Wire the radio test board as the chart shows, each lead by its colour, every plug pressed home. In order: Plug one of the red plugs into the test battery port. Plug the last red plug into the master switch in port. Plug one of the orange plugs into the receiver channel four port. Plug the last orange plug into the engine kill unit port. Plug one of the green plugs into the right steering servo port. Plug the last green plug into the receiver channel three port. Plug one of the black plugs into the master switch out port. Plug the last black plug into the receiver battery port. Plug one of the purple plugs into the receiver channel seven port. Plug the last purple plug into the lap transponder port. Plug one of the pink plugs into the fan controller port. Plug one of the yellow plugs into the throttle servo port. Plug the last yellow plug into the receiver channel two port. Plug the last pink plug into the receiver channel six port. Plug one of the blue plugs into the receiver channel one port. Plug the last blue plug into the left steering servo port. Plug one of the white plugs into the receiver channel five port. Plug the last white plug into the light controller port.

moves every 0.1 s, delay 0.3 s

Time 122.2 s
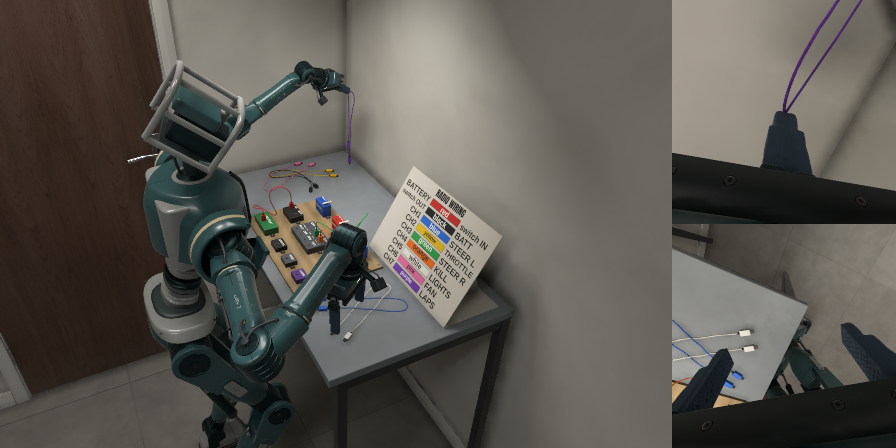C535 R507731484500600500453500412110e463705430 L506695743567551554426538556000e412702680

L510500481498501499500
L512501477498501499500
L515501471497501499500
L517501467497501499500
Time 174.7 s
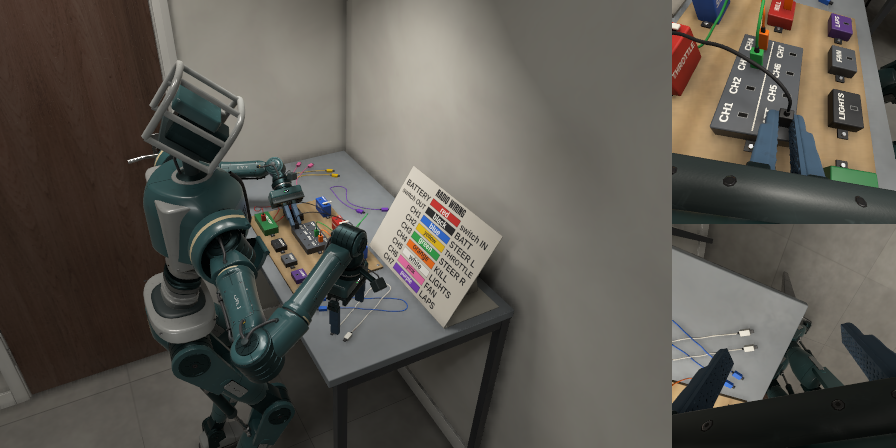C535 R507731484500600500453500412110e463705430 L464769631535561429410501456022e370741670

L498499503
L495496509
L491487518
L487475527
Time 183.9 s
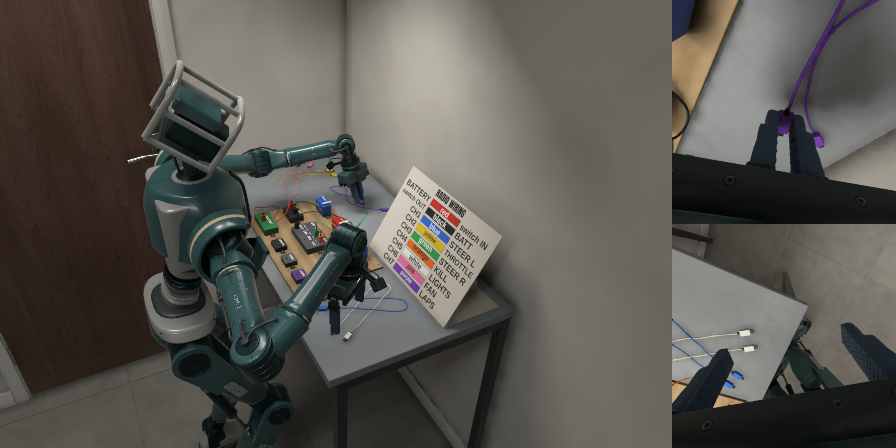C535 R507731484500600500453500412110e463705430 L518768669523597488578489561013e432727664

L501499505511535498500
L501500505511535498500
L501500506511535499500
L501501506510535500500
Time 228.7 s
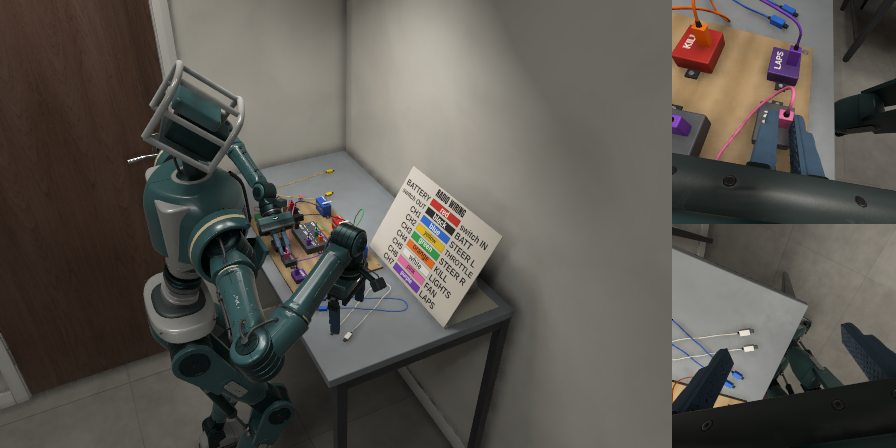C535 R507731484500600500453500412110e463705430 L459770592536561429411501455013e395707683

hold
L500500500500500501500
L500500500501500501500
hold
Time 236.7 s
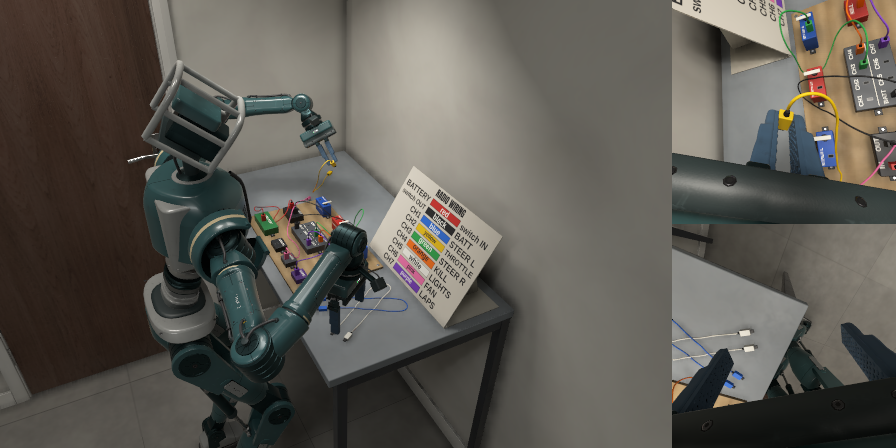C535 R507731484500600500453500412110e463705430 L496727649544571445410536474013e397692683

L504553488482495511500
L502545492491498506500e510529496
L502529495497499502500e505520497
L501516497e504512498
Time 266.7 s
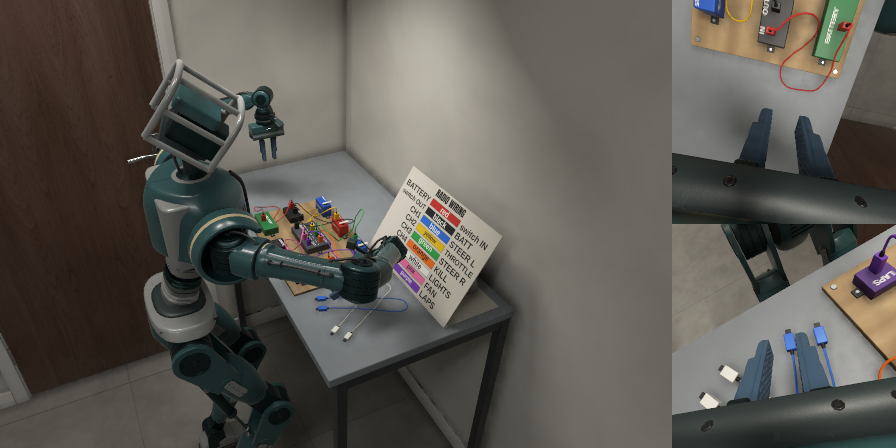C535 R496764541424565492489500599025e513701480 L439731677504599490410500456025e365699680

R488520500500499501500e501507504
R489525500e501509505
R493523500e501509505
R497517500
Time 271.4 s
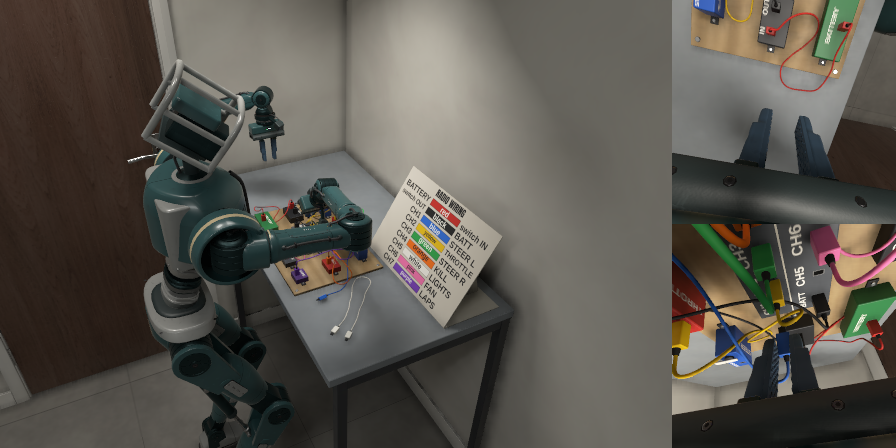C535 R475761635471578556411500455013e510707533 L439731677504599490410500456025e365699680

hold
hold
hold
hold
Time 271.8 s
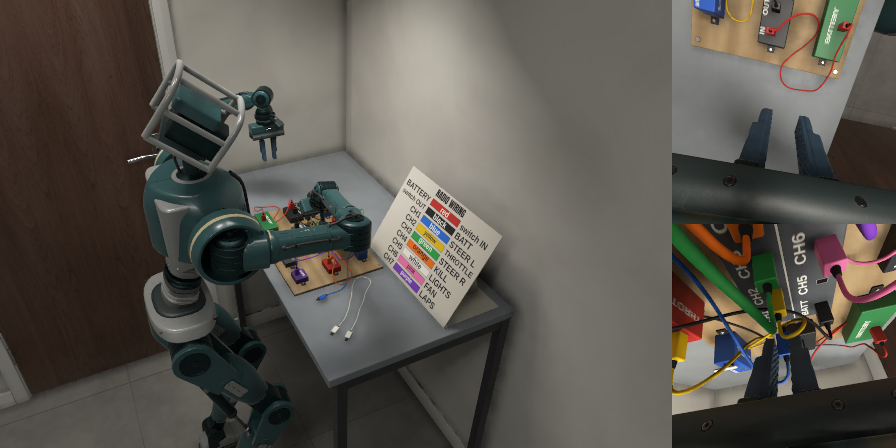C535 R475762635471578556411500455013e510707533 L439731677505599490410500456025e365699680

hold
hold
hold
hold
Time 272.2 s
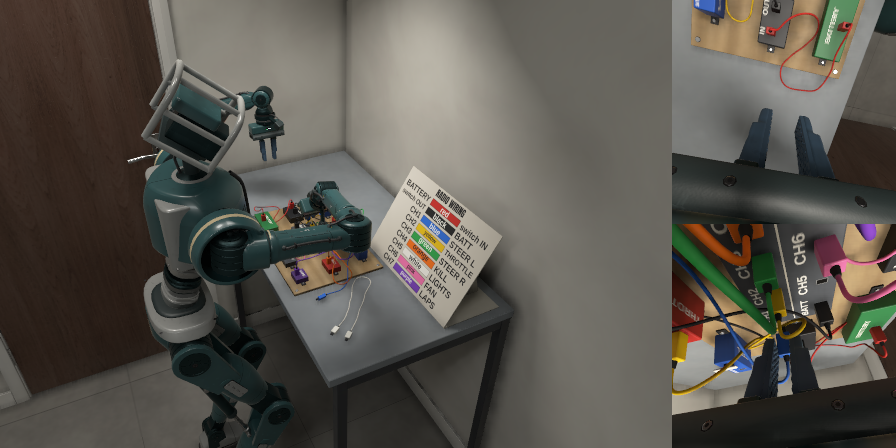C535 R475762635471578556411500455013e510707533 L439731677505599490410500456025e365699680

hold
hold
hold
hold
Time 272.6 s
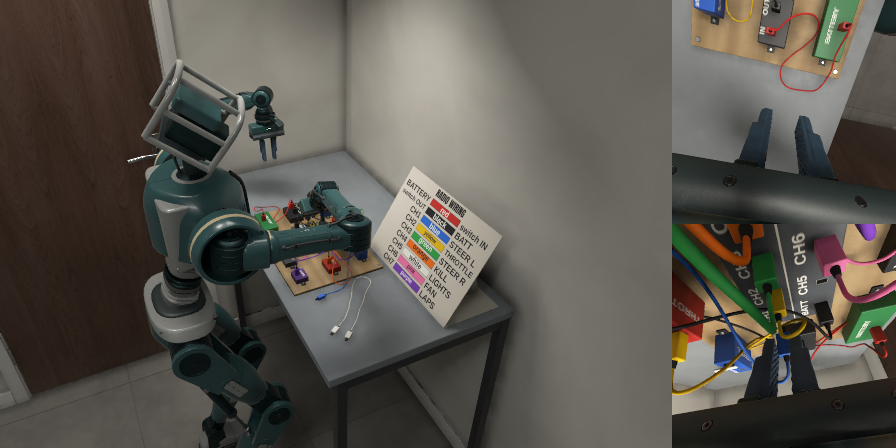C535 R475762635471578556411499455013e510707533 L439731677505599490410500456025e365699680

hold
hold
R499504498501500500500
R499509496
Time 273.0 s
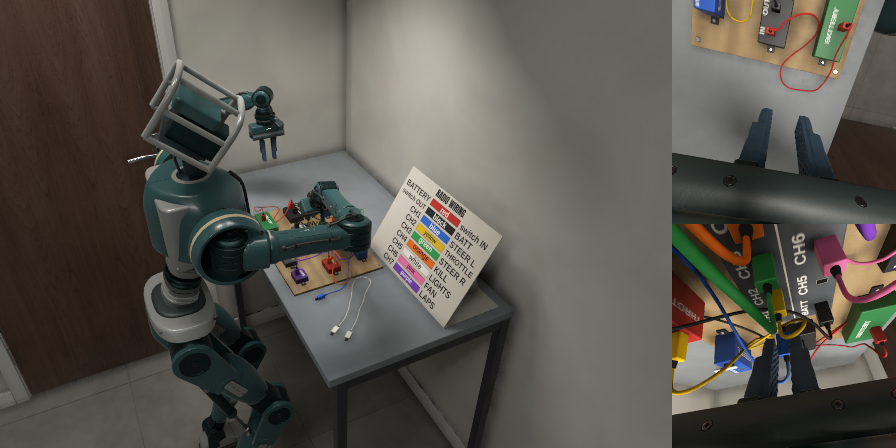C535 R475762635471578556411499455013e510707533 L439731677505599490410500456025e365699680

R499511495
R500509497
R500507500
R499509500
R498510499
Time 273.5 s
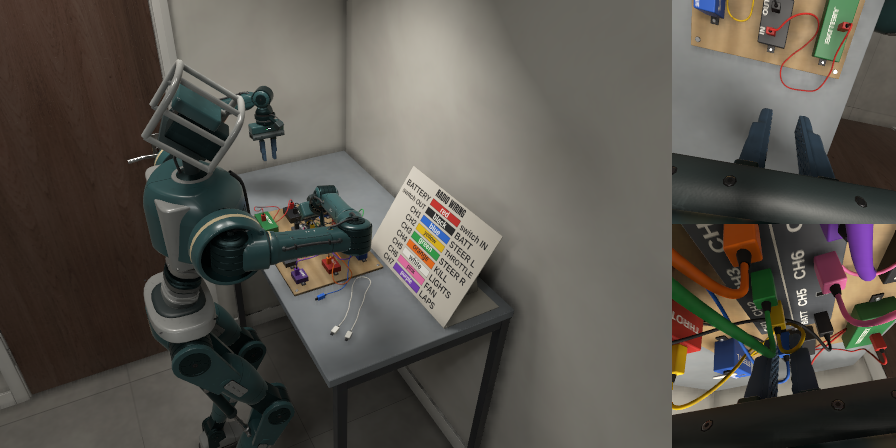C535 R475765634471577557411500455013e511709531 L439731677505599490410500456025e365699680

R498510498
R498511498498500500500
R498512498
hold
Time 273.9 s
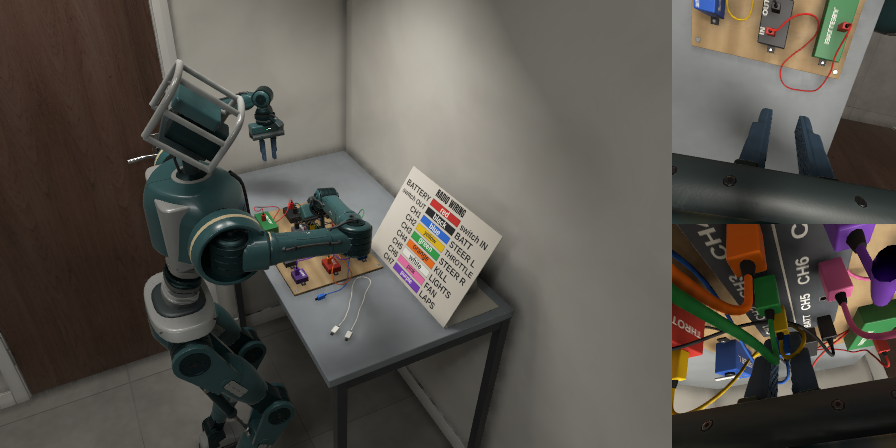C535 R475766634472576559410501456013e511710531 L439731677505599490410500456025e365699680

R498513499
hold
hold
hold
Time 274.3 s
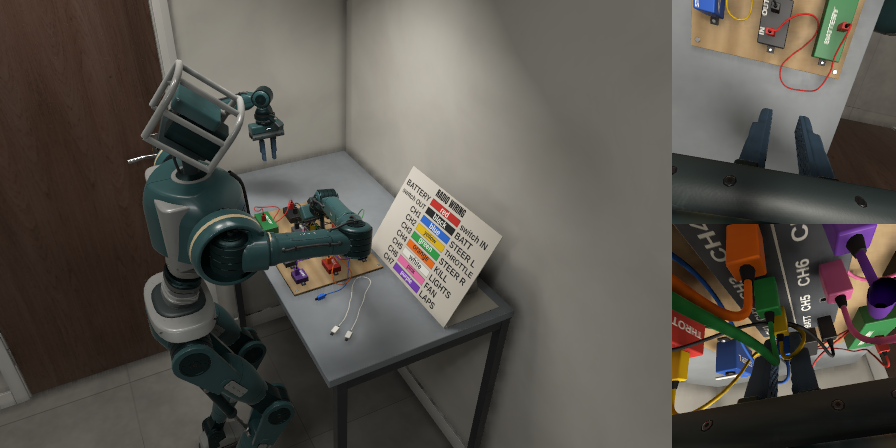C535 R475766634472575560410501456013e511710530 L439731676505599490410500456025e365699680

R499501500
R499500499
R501501501496499500500
R505502502496499500500
R505504503
R503506502
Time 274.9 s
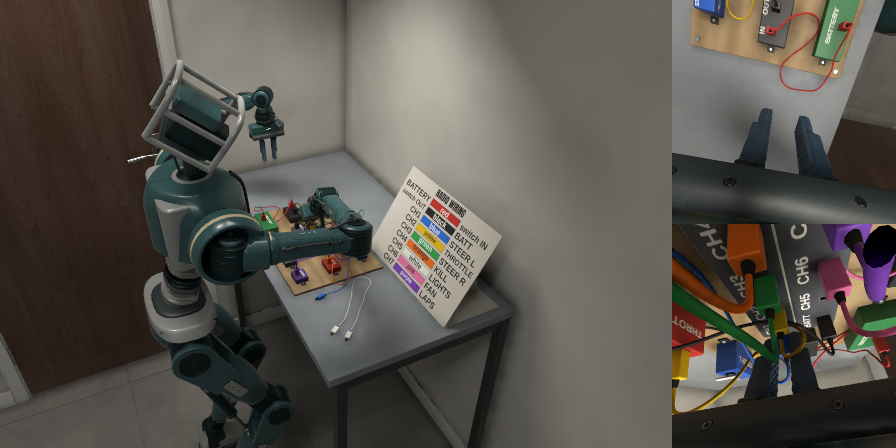C535 R476765634472577557410500455013e511709531 L439731677504599490410500456025e365699680

R502506500
R501506500
R497506498
R492507496
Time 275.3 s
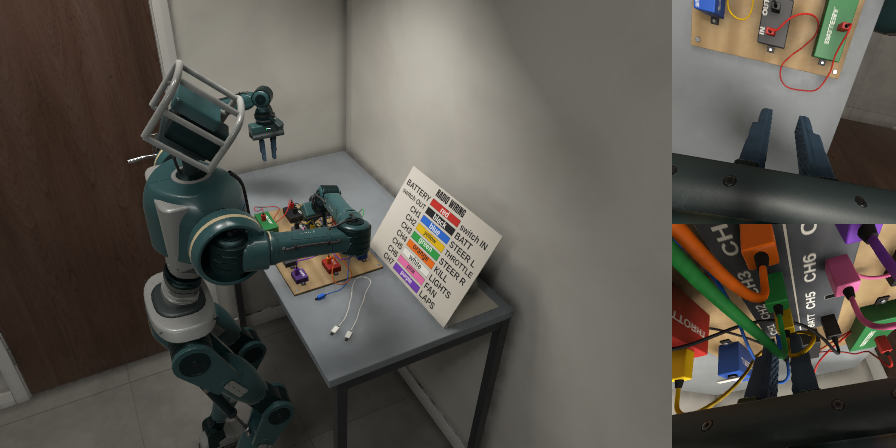C535 R477766634471578555411499455013e510710532 L439731676505599490410500456025e365699680

R486507495
R482506496
R487506502
R490505505
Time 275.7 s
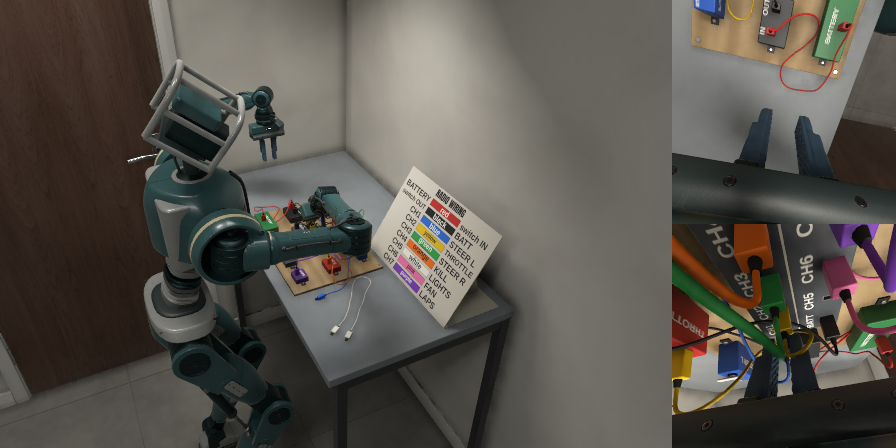C535 R474766633473578557410501456013e510709532 L439731677504599490410500456025e365699680

R495504502
R499502499
R500498500
R500493503
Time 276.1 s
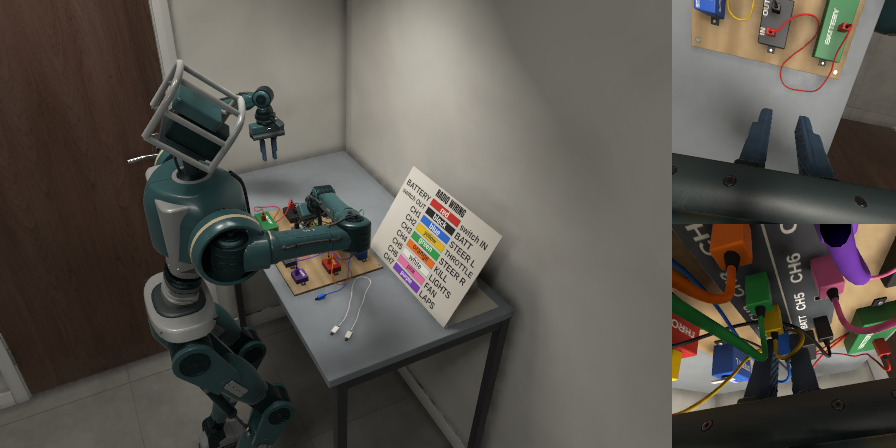C535 R474766634473579555410501456013e510708533 L439731677504599490410500456025e365699680

R501493504
hold
R500500500
hold
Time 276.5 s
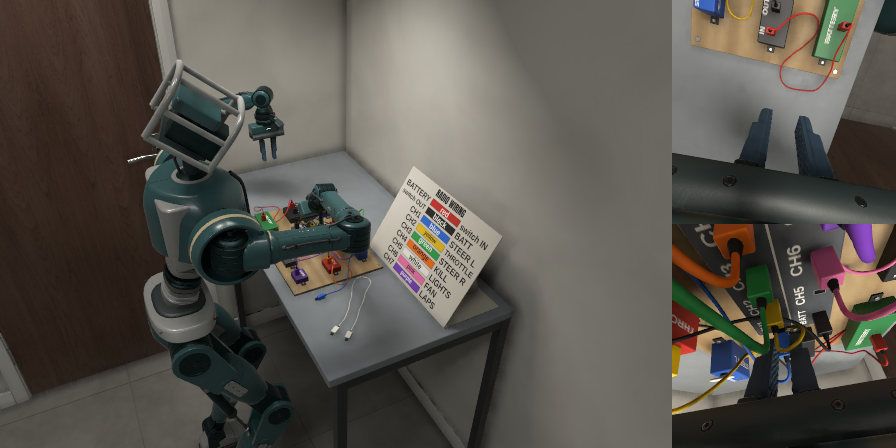C535 R474764635471579555411499455013e510708534 L439731677505599490410500456025e365699680

R501500499501500500500
R503502498507500503500
R505504497513501506500
R504504497511501505500
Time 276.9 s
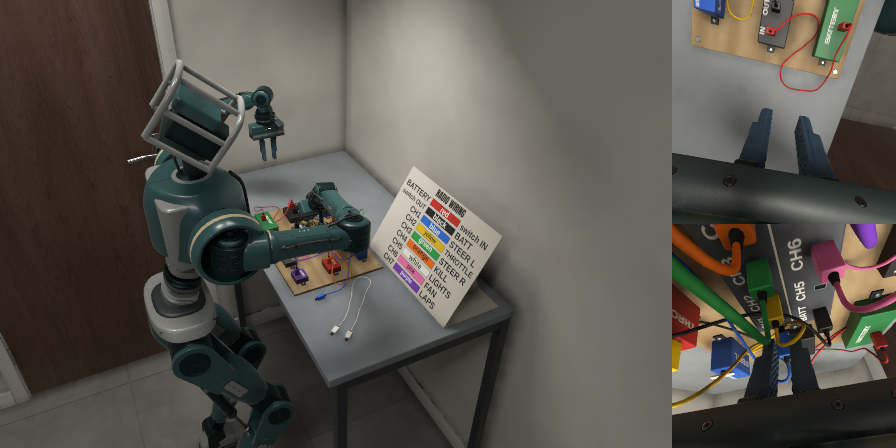C535 R474764635472578555411499455013e510708533 L439731677505599490410500456025e365699680

R501504498
hold
R498502500
R492501500
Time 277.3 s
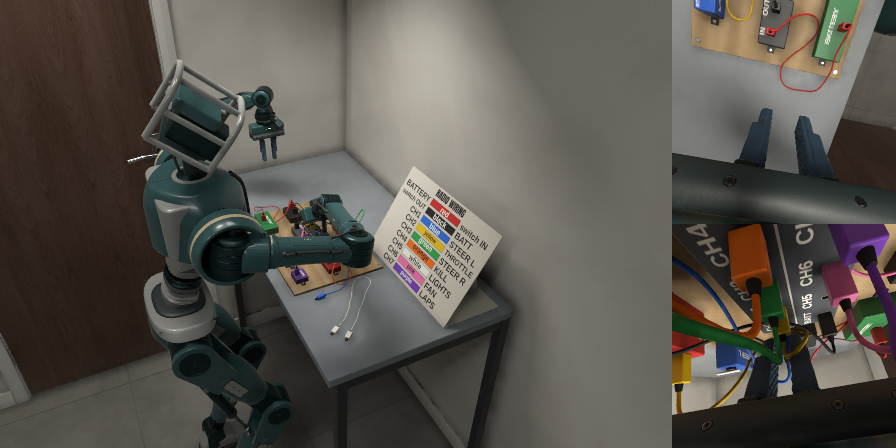C535 R476766634468569565410500456013e511715526 L439731677505599490410500456025e365699680

R485501500
R483501506
R488501513
R496500515
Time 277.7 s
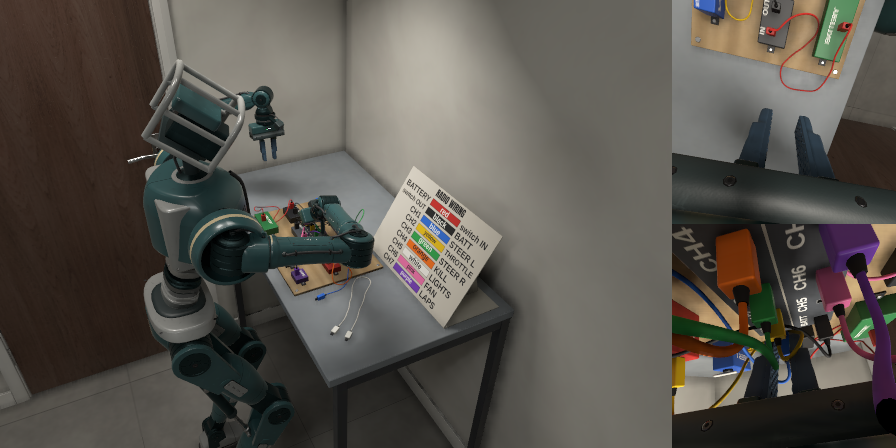C535 R472766634468569565410500456013e511714527 L439731677504599490410500456025e365699680

R504500513
R510499503e500498501
R513497491
R512493488
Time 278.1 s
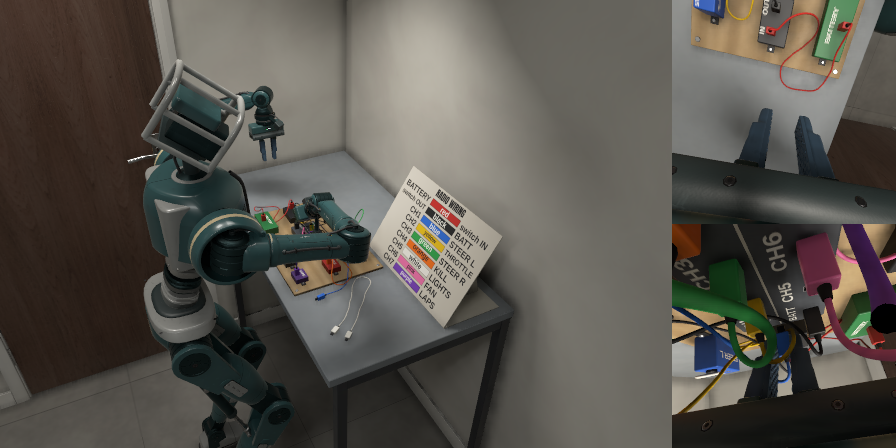C535 R470766639468569565410500456013e509715533 L439731677504599490410500456025e365699680

R508490491
R504493496
R501497499
hold
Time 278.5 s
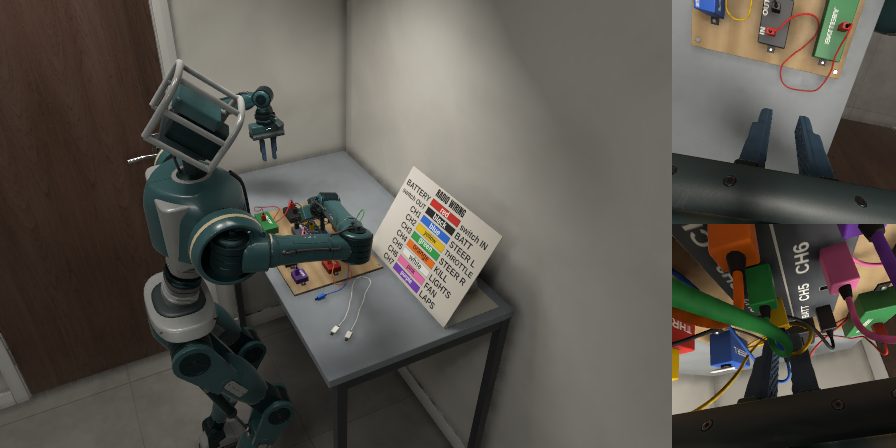C535 R475763635468569565410500456013e511713528 L439731677505599490410500456025e365699680

hold
R500501499
R499504497
R498508495
R499508496
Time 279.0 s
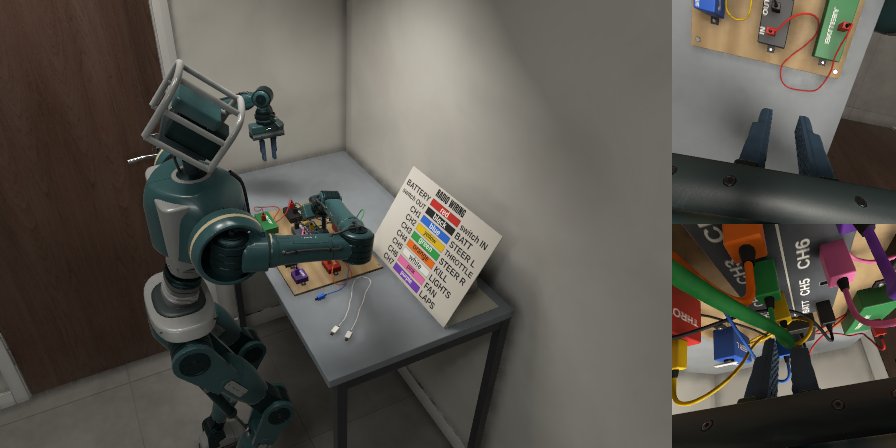C535 R475763635468569565410500456013e511713528 L439731677505599490410500456025e365699680

R500508499
R500508500
R499507500
R500508500
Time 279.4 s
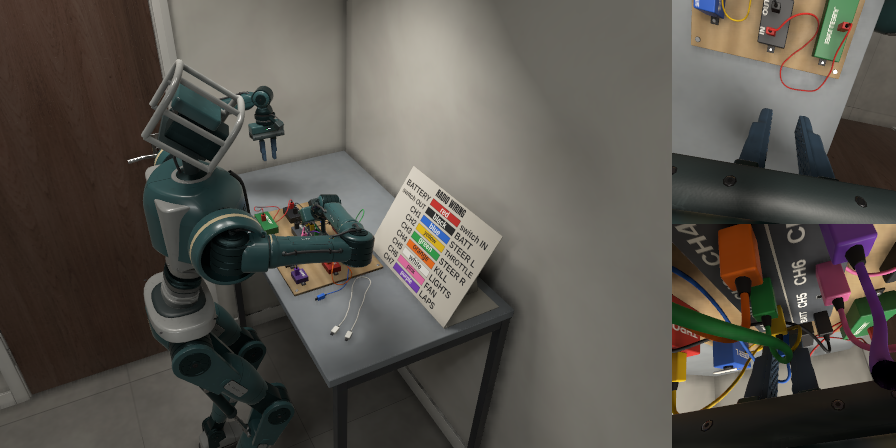C535 R475765634468569565410500456013e511714527 L439731677505599490410500456025e365699680

R500509500
R500510500
R500511500
R500511500
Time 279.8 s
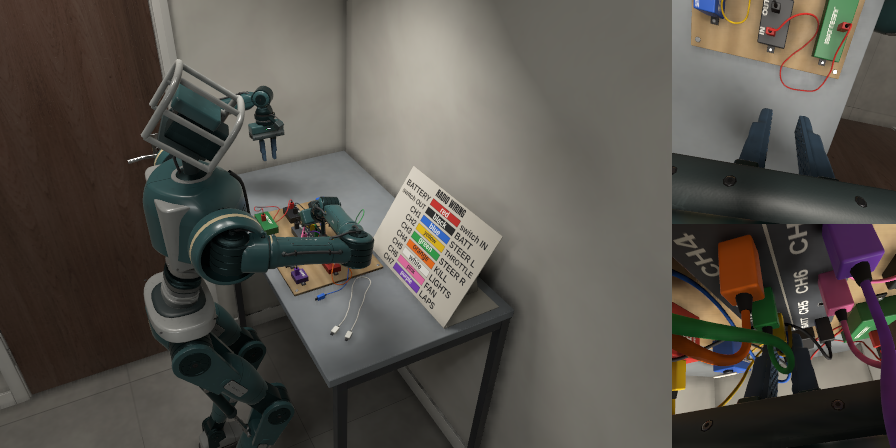C535 R475766634468568566410500456013e511715526 L439731676505599490410500456025e365699680

R500511500
R500511500
hold
hold
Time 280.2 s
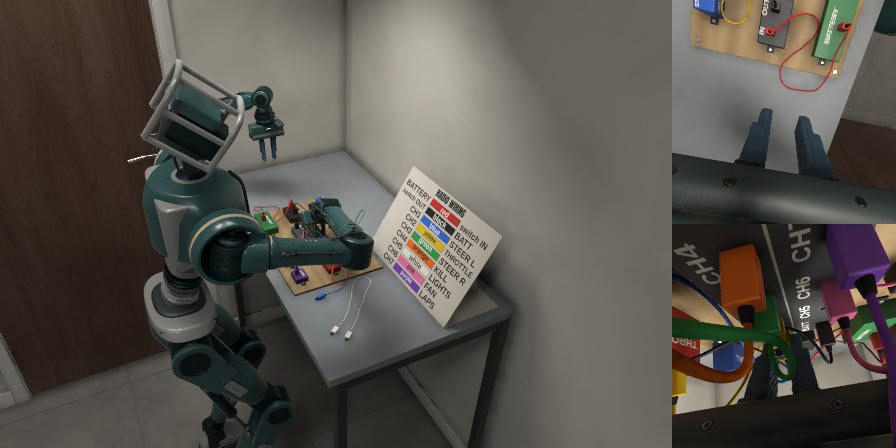C535 R475767634468568566410500456013e511716526 L439731676505599490410500456025e365699680

hold
R500502500499500500500
R500503500
R500503500499500500500
hold
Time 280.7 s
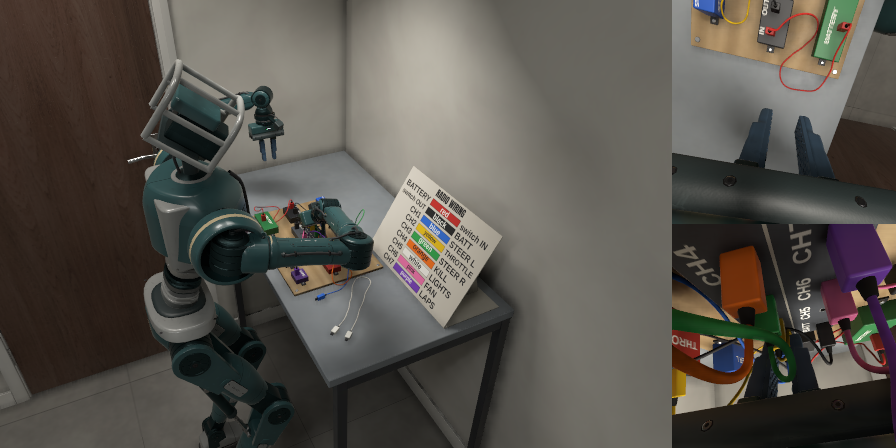C535 R475768634468568566410500456013e511716526 L439731677505599490410500456025e365699680

hold
hold
R500500500500500500500
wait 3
R500500500500500500512 L502494496500503500500
